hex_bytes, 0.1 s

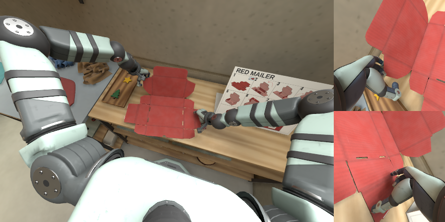R 188 672 301, 0 100 0, -32 0 95, 64, tips 12 -12 102, 14 91 103, 5 37 63, -8 34 55. L -130 541 469, -9 98 -17, -48 -20 -86, 30, tips 13 -10 91, 13 -70 92, 5 -36 63, -8 -34 55. Base. Head 17 62. Camera 1462, 0 88 47, 100 0 0

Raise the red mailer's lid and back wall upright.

8008008008008008006528008008007F37EE7F98008008008008008008448BC7E88117D6896A58800800800800800800800800800800800800800800800800800
